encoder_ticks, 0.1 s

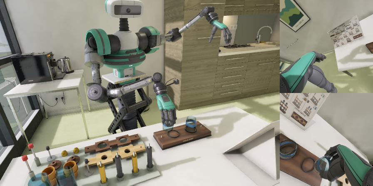R joints 34 21 -49 104 3 -94 68, 491 -78 870, -1 0 -100, 94 -35 -1, 47, tips 15 16 124, 21 77 125, 4 78 126, -12 71 122, -28 73 109. L joints 88 98 -56 103 93 -81 6, 410 490 1205, -1 0 -100, -100 1 1, 96, tips 15 12 123, 21 -106 124, 4 -106 125, -13 -107 122, -28 -104 102. Torso joints 307. Base. Camera 952 -597 1309, -74 55 -38, 62 79 -5
2435,2288,1485,3232,2079,973,2820,47,15,16,124,21,77,125,4,78,126,-12,71,122,-28,73,109,3050,3158,1411,3220,3111,1127,2120,96,15,12,123,21,-106,124,4,-106,125,-13,-107,122,-28,-104,102,307,0,0,2048

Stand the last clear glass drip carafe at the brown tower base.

2443,2245,1459,3185,2053,991,2830,32,15,34,121,20,67,124,4,71,123,-12,71,122,-28,72,109,3050,3158,1411,3221,3111,1127,2121,96,15,12,123,21,-106,124,4,-106,125,-13,-107,122,-28,-104,102,307,0,0,2048
